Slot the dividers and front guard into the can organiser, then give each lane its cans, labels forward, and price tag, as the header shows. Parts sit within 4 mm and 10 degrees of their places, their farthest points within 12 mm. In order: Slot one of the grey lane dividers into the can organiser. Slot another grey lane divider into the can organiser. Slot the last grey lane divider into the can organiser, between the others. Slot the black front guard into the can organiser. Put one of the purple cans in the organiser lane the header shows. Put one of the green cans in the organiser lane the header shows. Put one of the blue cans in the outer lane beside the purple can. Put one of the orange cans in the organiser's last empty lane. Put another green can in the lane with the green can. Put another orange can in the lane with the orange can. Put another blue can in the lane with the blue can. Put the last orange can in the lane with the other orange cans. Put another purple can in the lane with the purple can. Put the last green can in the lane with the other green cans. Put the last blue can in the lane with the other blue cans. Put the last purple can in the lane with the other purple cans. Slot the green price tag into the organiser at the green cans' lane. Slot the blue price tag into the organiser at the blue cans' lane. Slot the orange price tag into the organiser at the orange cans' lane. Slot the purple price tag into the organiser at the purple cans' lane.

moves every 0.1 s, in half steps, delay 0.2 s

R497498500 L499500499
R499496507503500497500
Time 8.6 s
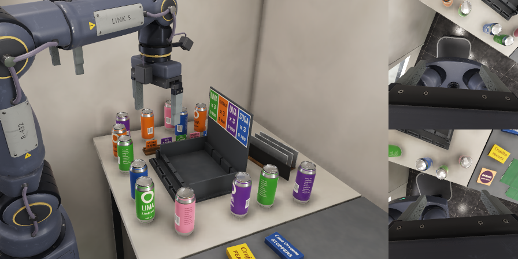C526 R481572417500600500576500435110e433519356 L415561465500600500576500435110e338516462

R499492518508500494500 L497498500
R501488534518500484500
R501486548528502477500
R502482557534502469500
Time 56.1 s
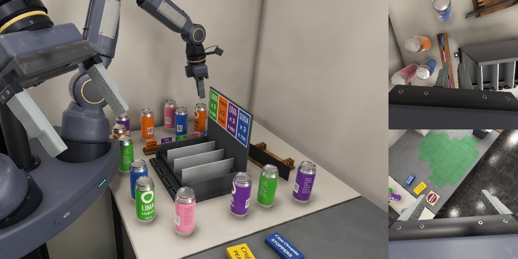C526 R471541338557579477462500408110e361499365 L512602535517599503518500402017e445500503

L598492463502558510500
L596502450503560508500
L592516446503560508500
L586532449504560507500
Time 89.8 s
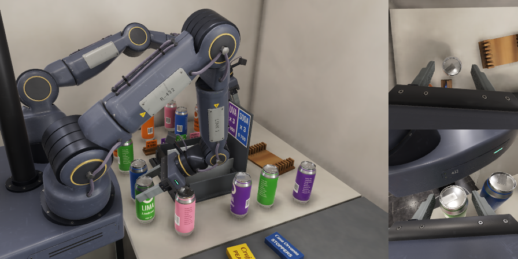C526 R467631426416553493492500600073e508525407 L545617552536593512531500405073e452549516

R499500499500500500474
hold
hold
hold
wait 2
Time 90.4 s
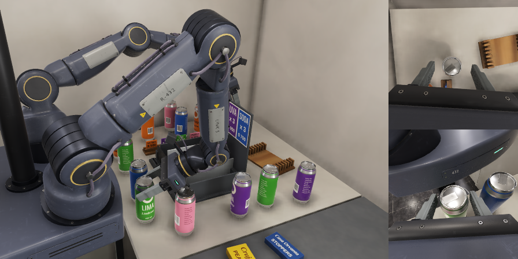C526 R467631426416553493492500600057e508525407 L545617552536593512531500405073e452549516

hold
R499490499500500500494
R499476501500502500500e497486477
R505452510500508500500e489472459
R515432525500518500500e476458453
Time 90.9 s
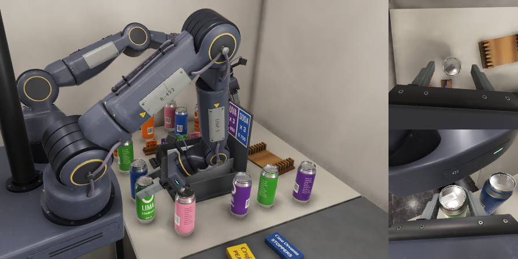C526 R467630426416553493492500600052e508525407 L545617552536593512531500405073e452549516

R531424543500530500500e469456457
R543428562500540500500e472464463
R555436576501546501500e481476471
R563444584501550501500e485484478
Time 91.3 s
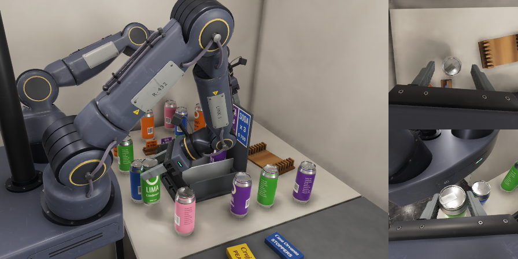C526 R472617432416554506508500600052e503517398 L545617551536593512531500405073e452549516

R566452587500556500500e487486482
R565456591500560500500e485486486
R562456594500562500500
R558456596500562500500
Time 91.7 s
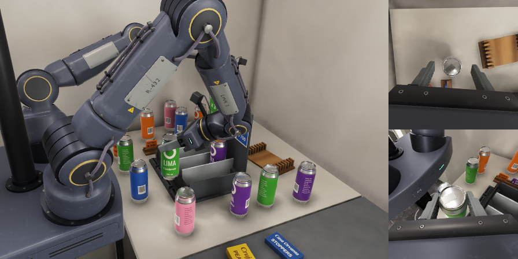C526 R485606450424553536543500590052e499513393 L545617552535593512531500405073e452549516

R554456600500562500500
R548458600500562500500
R544456605501562499500
R536456602501558499500
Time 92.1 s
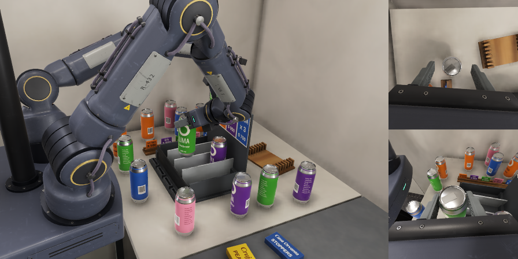C526 R497597470446553565577501564052e495509391 L545617551536593512531500405073e452549516

R530456602500554500500
R524458603500550500500
R522460605500546500500e479494546
R519466603499538499500
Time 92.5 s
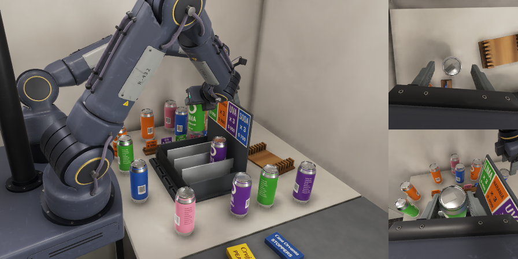C526 R505589491475553581596501529052e490506392 L545617552536593512531500405073e452549516

R514480593499528499500
R511500576
R506520547
R502530521
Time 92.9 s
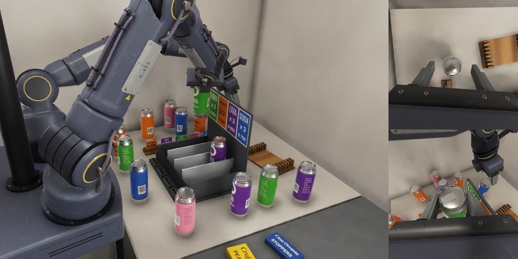C526 R509583511495553584600501505052e486505402 L545617552536593512531500405073e452549516

R499524504
R499512499
hold
hold
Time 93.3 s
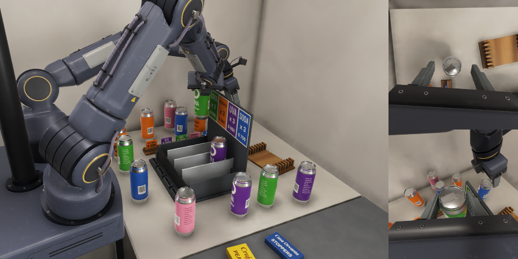C526 R510588515496553585600500505052e490509407 L545617552536593512531500405073e452549516

R497500497 L499500499
R499510499 L499512499500496500500
R497526500 L499528501500492500500
R499550501503500500500 L499550501500492500500e507532507
R500570500e550546517 L497562500
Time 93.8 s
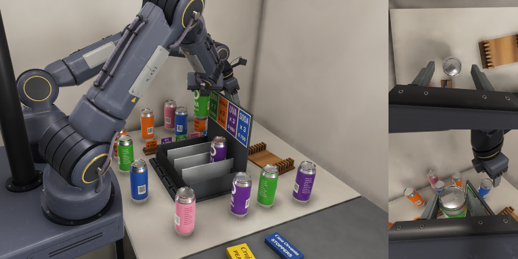C526 R510589515496553584600500505052e491510408 L545618552536593512532500405073e452549516

R501586499 L499558499
R500586500 L499540499
R503580500 L497518500
R504572501
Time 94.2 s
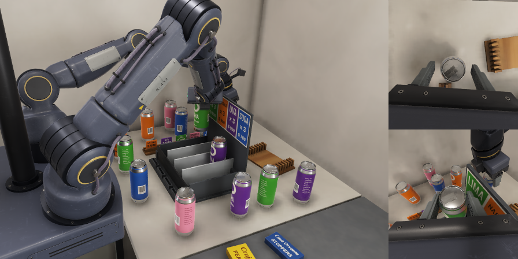C526 R511603516496552585600500505052e500518411 L545630552535593513536500407073e453555517

R506560500
R503554500 L497498497
R501544499
R499534499e499522527
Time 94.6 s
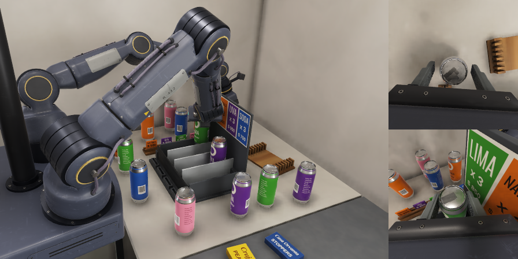C526 R512619517495553585600500505052e505527418 L545632552535593513536500407073e454556518

R497524497e492512526
R496514499e491506521
R497508500
hold
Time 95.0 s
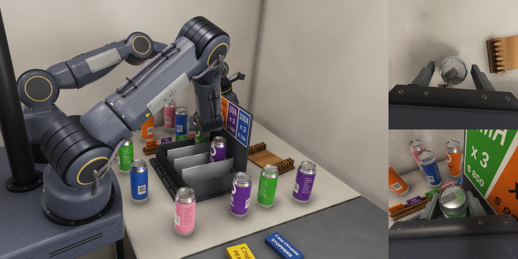C526 R512627517496552585600500505052e505531423 L545632552535593513536500407073e454556518

hold
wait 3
R497496497 L498498496
hold
hold
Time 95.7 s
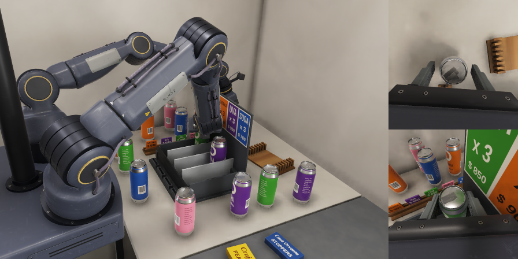C526 R512628517496553585600500505052e504532425 L545632552535593513536500407073e454556518

hold
R499498499500500500510 L496498499500500500474
R499498499500500500503
hold
hold
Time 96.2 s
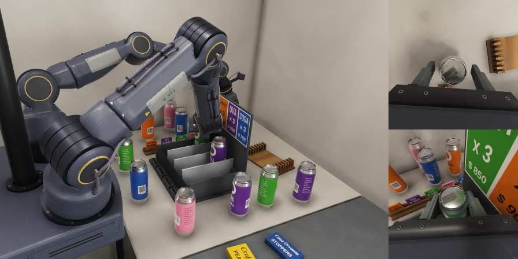C526 R512628517496553585600500505052e504531425 L545632552535593513536500407073e454556517

hold
hold
R499496499 L500494497
R499482499 L498482496500500500494
R499464499 L497460497
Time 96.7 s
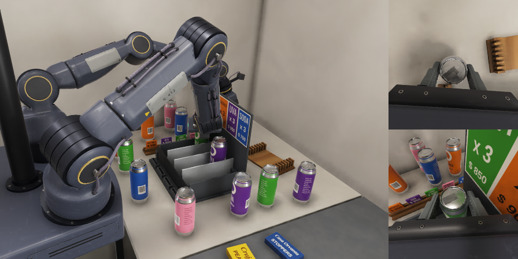C526 R512628517495553585600500505055e504531424 L545632552535593513536500407052e454556518

R498440496 L496428499501494499500
R500426489499500499500 L493402496501488499500
R502434463493500499500 L487386493500482500500
R504452435487500499500 L479382491500478500500
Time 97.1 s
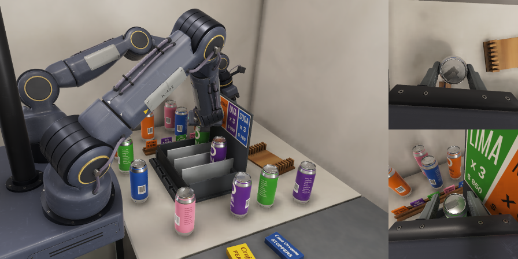C526 R512619517495553585600500505055e503527421 L545623552535593514538500408052e453552517

R506470406482500499500 L468384487500476500500
R505484389477500498500 L454390482500474500500
R506492380474500498500 L440404476500472500500
R508496378470500499500 L427418470500470500500
